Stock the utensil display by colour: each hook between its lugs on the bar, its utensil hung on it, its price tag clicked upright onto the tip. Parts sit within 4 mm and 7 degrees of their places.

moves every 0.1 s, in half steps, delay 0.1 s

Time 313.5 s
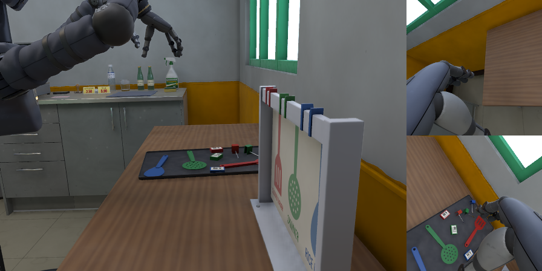C515 R463501532500600500587500549096t515488623i521606624m504606625r487607622l472604602e448485446 L407489633500600500413500452096t515512623i521394624m504394625r487393622l472396602e322487637

R501500494 L505498494 B515500496
B530500491
B543500489
B549499489
B547500489
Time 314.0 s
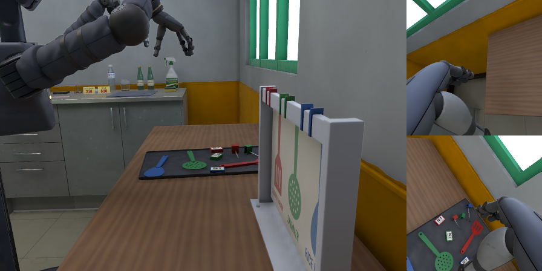C515 R478501536500600500589500546096t515488623i521606624m504606625r487607622l472604602e461485450 L426489638500600500411500454096t515512623i521394624m504394625r487393622l472396602e341487645

B536500492
L489494495 B519500495
hold
hold
hold
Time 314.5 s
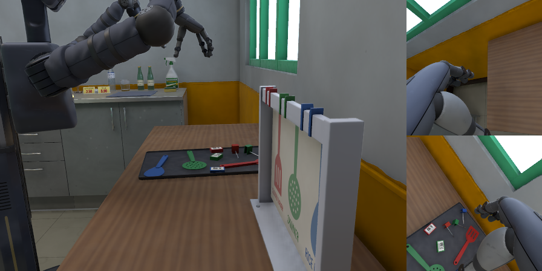C515 R487501537500600500590500545096t515488623i521606624m504606625r487607622l472604602e469485452 L436489640500600500410500456096t515512623i521394624m504394625r487393622l472396602e352487649

hold
hold
hold
hold
hold
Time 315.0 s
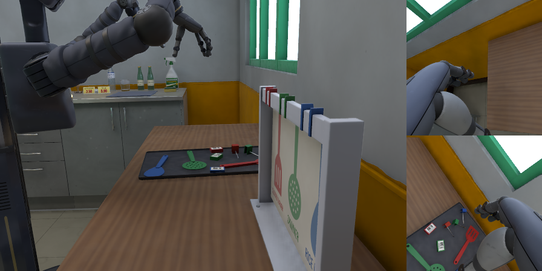C515 R487501538500600500590500545096t515488623i521606624m504606625r487607622l472604602e469485452 L437489641500600500410500456096t515512623i521394624m504394625r487393622l472396602e352487649

hold
hold
Rm500498500
Ri498500500m500481499r500489501l500498501
Ri496500500m500456485r500458494l502476507
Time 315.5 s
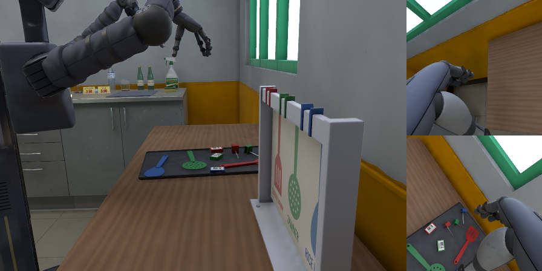C515 R487501538500600500589500545096t515488623i521606624m504600625r488604622l472604603e469485452 L436489641500600500410500456096t515512623i521394624m504394625r487393622l472396602e352487649

Ri495500500m502446462r502437467l506446496
Rm502461457r503451448l507440468
Ri498500500m502484471l505464455
Rl501490466
Rm500499494l500501485
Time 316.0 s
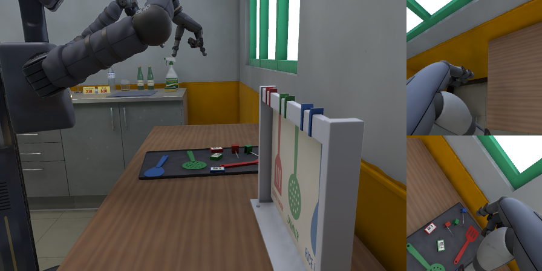C515 R487501538500600500590500545071t515488623i515605624m506544579r490539571l479538566e469485452 L436489641500600500410500456096t515512623i521394624m504394625r487393622l472396602e352487649

Rt500501500i500499500m500500495r500501495
R500506502500498498500t500509501i500491501l500501497
R502518504499496494500t500514501i500488501
R505538509495494489500t500515501i500485501
R510560515494488483500t500513500i500486500
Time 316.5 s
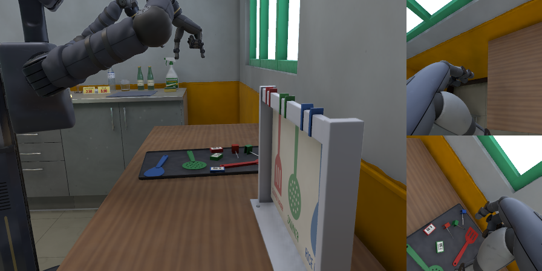C515 R488505539504600498588497547051t515501624i515592625m506544574r490540566l478539560e470487452 L436489641500600500410500456096t515512623i521394624m504394625r487393622l472396602e352487649

R513580524493482475500t500513500i500487500
R519598526491478471500t500513500i500488500
R523606529492474469500t500512500i500489500
R529608528494470469500t500509500i500495500
R533608524494468469500t500502500i500496500
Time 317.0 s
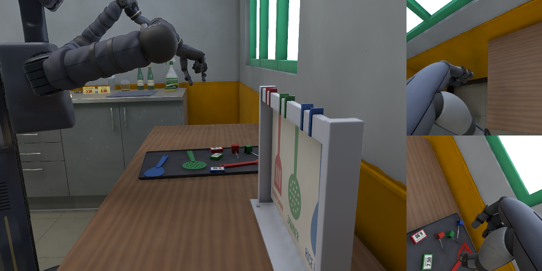C515 R496533546533594495570478568022t515521624i515574625m506544574r490540566l478539559e473499452 L436489641500600500410500456096t515512623i521394624m504394625r487393622l472396602e352487649

R540606521493466471500t500502500
R544602519493462473500t500502499i500496499
R550598518491460475500t501510498i501490498m500500497r500500497l501500498
R555594512491460477500t500502500i500498500m501500500r500500499l501500500
R557588509488458479500t500505499i500495499m500500499r500500499l500500499e496528483
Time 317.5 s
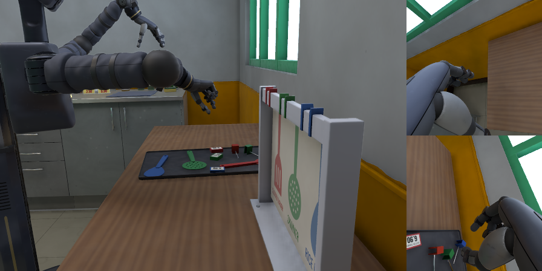C515 R507557551553585502540472588013t516527623i516566624m506543572r490540564l479539558e473513448 L436489641500600500410500456096t515512623i521394624m504394625r487393622l472396602e352487649

R560580503486456480500t499496501i499505501m500500502r500500502l500500501
R562572501484458482500
R561562499483462486500
R553550498483466488500
R539532496487474490500t500499500
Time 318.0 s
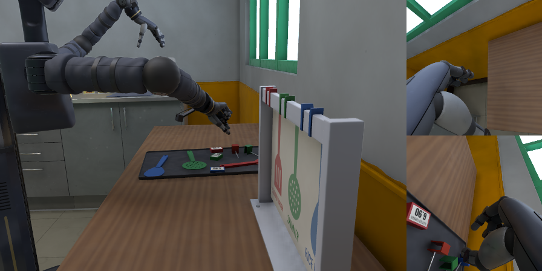C515 R523575552562577512501484599019t515523624i515571625m506543574r490540566l479539559e473514450 L436489641500600500410500456096t515512623i521394624m504394625r487393622l472396602e352487649

R525518497493484495500
R514508498496492498500e502478514
hold
hold
hold
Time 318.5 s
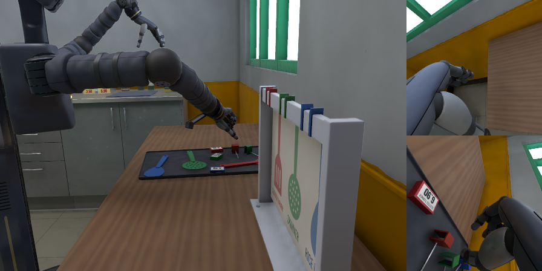C515 R526578552563576514493488599019t515523624i515571625m506543574r490540566l479539559e474510453 L436489641500600500410500456096t515512623i521394624m504394625r487393622l472396602e352487649

hold
R500504498
R500512498
R500522496
R501528494
R501534494
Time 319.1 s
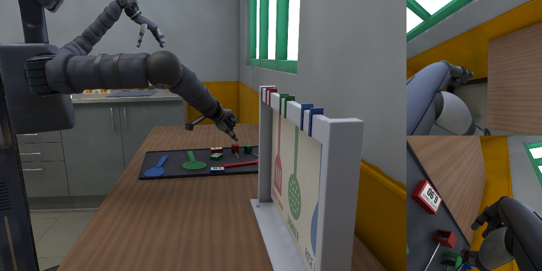C515 R526581551563576514493488599019t515523624i515571625m506543574r490540566l479539559e474514453 L436489641500600500410500456096t515512623i521394624m504394625r487393622l472396602e352487649

R500534498
R500530500
R500520500
R500514500
hold
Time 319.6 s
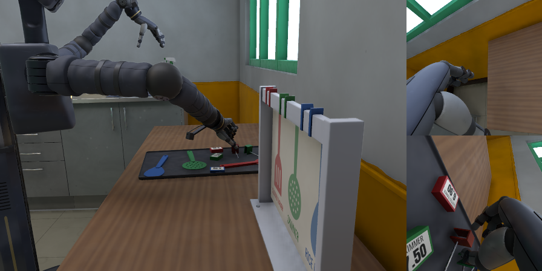C515 R527589550563576514493488599019t515523624i515571625m506543574r490540566l479539559e474520453 L436489641500600500410500456096t515512623i521394624m504394625r487393622l472396602e352487649

R498502500
hold
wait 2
Rt500505500i500496500
hold
Ri500496500
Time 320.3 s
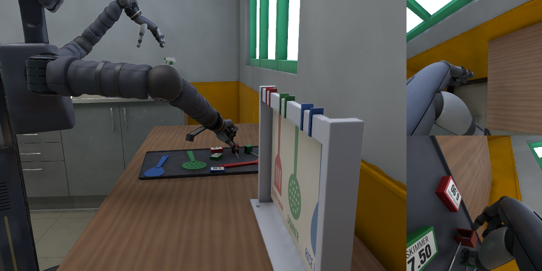C515 R527589550563576514493488599016t515525624i515569625m506543574r490540566l479539559e474520453 L436489641500600500410500456096t515512623i521394624m504394625r487393622l472396602e352487649

Rt500504500i500496500
Rt500504500i500496500
Rt500504500i500495500
Rt500504500i500495500
R500500500t500504500i500495500
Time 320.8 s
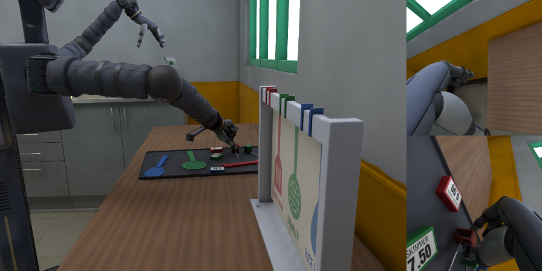C515 R527589550563576514493488599007t515531624i515563626m506543574r490540566l479539559e474520453 L436489641500600500410500456096t515512623i521394624m504394625r487393622l472396602e352487649

Rt500503499i500496499r500500499
Rt501509497i502491497m500500497r500500497l500500498
Rt502515495i503486494
Ri502486495m500500497r500500497l501500497
Rt501516495i502485495m500500497r500500497
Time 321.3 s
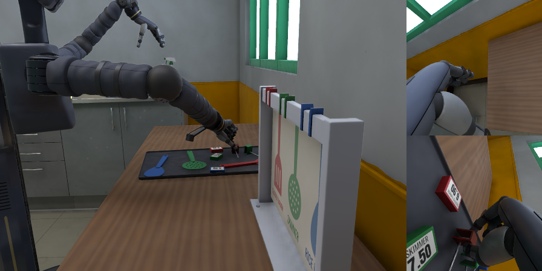C515 R527589550563576514493488599005t515532624i516561625m506544571r490540563l479539557e474520453 L436489641500600500410500456096t515512623i521394624m504394625r487393622l472396602e352487649

Rm500500497r500500497l501501498
Rm500500497r500500497l500500498
Rm500500497r500500497l500500498
hold
R500498500t502515495m500500497r500501498l500501498
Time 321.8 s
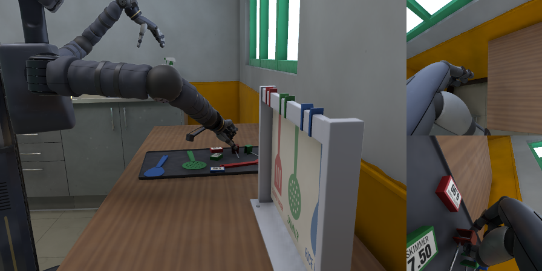C515 R527589550563576514493488599005t515532624i516561625m507544567r491540559l479540554e474520453 L436489641500600500410500456096t515512623i521394624m504394625r487393622l472396602e352487649

R500496500
R500488500m500500497r499501498l500501498
R500476500
R501462492500502502500
R500450482498508502500m500501499r500502499l500501499
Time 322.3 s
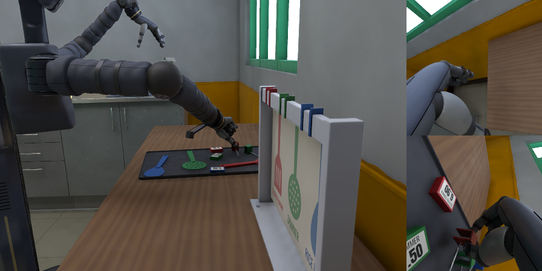C515 R527585550563576513494488599005t515533624i516561625m507544563r490541557l478541551e474516452 L436489641500600500410500456096t515512623i521394624m504394625r487393622l472396602e352487649

R500442464495514506500
R500440444493522509500
R501436426493530511500
R498436413490534513500
R497434407490538515500
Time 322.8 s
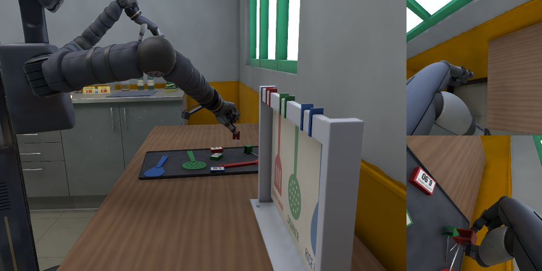C515 R526569533558581495516494598005t515533624i516561625m507545563r490543556l478542551e470501442 L436489641500600500410500456096t515512623i521394624m504394625r487393622l472396602e352487649

R494430409492538513500
R492428411494538513500
R492426411495538511500
R492424411495538511500
R494424411495538509500
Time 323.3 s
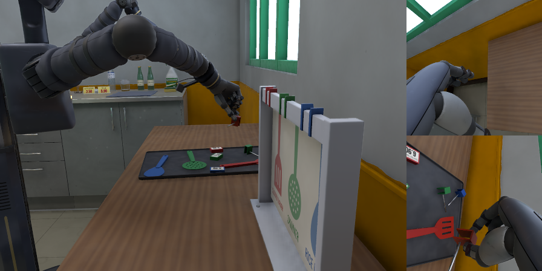C515 R524550508543587474549502587005t515533624i516561625m507545563r490543556l478542551e460492427 L436489641500600500410500456096t515512623i521394624m504394625r487393622l472396602e352487649

R494424413495538507500e468478462
R494422411495540506500
R496424409495540506500
R499428407496538504500
R501430405496538502500
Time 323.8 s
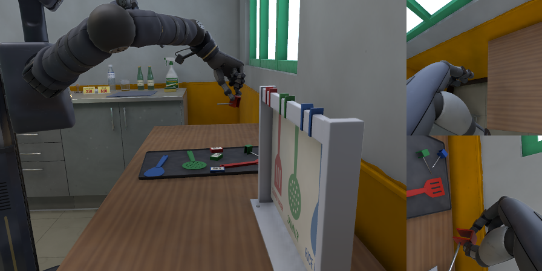C515 R522530484526587459576508565005t515533624i516561625m507545563r490543556l478542551e452489417 L436489641500600500410500456096t515512623i521394624m504394625r487393622l472396602e352487649

R505432402496538500500
R509438400494538497500
R514444397493538495500e480494484
R518452393493538493500
R525460392491538493500
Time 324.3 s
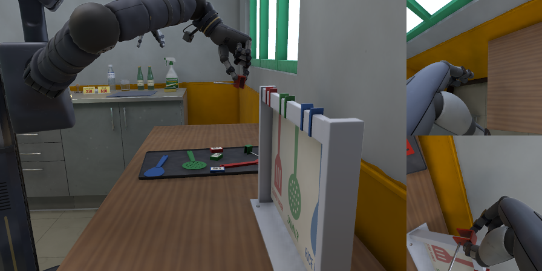C515 R524514456513585449593507535005t515533624i516561625m507545563r490543556l478542551e446490411 L436489641500600500410500456096t515512623i521394624m504394625r487393622l472396602e352487649

R533472391489536493500
R539484392487532490500
R538492400485530490500
R536498412487526492500
R530502433489518493500
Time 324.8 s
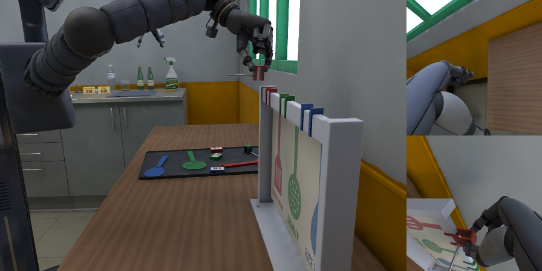C515 R532510429502579439600503506005t515533624i516561625m507545563r490543556l478542551e446492410 L436489641500600500410500456096t515512623i521394624m504394625r487393622l472396602e352487649

R521502456493510495500
R513502477494506497500
R505500491
hold
hold
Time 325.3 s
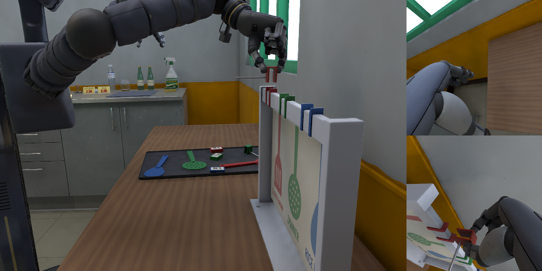C515 R535511422500576436600500501005t515533624i516561625m507545563r490543556l478542551e446492410 L436489641500600500410500456096t515512623i521394624m504394625r487393622l472396602e352487649

hold
R500502502500500498500
R500504504500498498500
R502508504500498498500t503515495
R502512504500498496500
R500516504
